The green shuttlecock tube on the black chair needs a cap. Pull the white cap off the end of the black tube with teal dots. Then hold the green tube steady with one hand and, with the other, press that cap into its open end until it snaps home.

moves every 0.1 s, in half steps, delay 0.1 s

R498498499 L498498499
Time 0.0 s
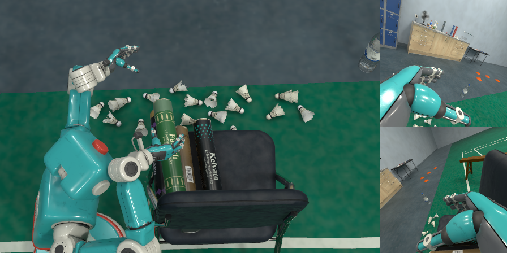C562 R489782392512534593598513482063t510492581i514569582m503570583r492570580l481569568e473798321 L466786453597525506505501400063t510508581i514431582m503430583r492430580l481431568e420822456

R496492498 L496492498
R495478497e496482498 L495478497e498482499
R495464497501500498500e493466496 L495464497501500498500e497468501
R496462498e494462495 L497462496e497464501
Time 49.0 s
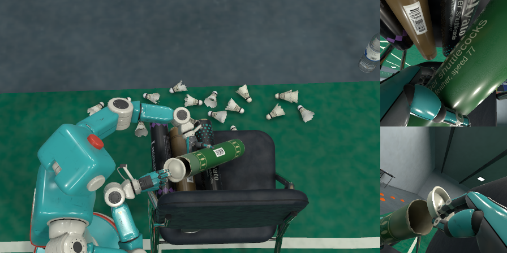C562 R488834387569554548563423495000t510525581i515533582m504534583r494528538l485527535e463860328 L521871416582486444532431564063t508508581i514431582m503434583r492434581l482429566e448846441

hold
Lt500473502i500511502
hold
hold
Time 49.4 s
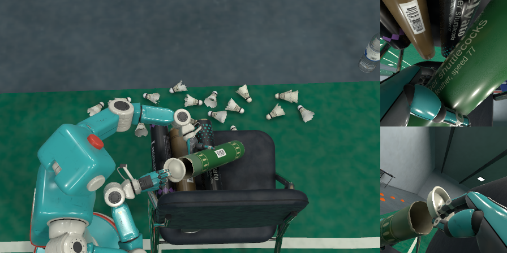C562 R488834387569554548563423495000t510525581i515533582m504534583r494528538l485527535e463860328 L521872416583486445532431565063t508508581i514431582m503434583r492434581l482429566e448846440

hold
L497496496
L496494496
Lt501473503i499512503
hold
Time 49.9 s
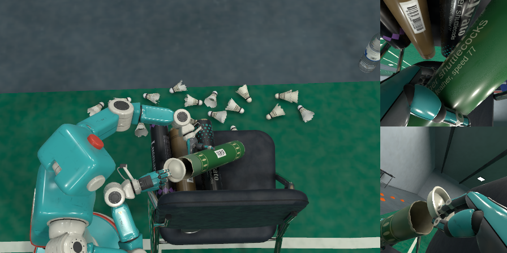C562 R488834387569554548563423495000t510525581i515533582m504534583r494528538l485527535e463860328 L521871415582486445532431565063t509509581i514431582m503434583r492434581l482429566e448846441

L498498499
hold
R502502501497498505500
R507508504492494516500
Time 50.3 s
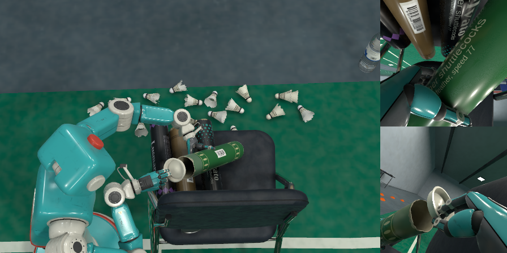C562 R488835387568555548565424496000t510525581i515533582m504534583r494528538l485527535e463860328 L521871415583486445532431565063t510509581i514431582m503434583r492434581l482429566e448846441

R511512505490490524500
R511514505489488526500
R511514505492492521500
R510514507
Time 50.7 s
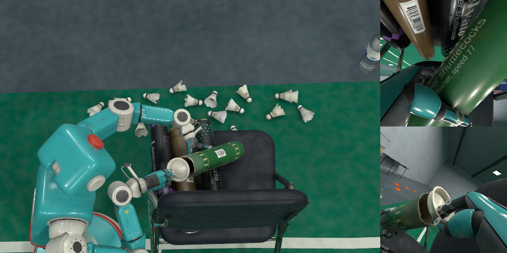C562 R491838389554569548576436506000t510525581i515533582m504534583r494528538l485527535e464858329 L521871415583486445532431565063t510509581i514431582m503434583r492434581l482429566e448846441

R508512506
R509506504t499509497i499497499
R508504506 Lt498473502i500510502
R507508508
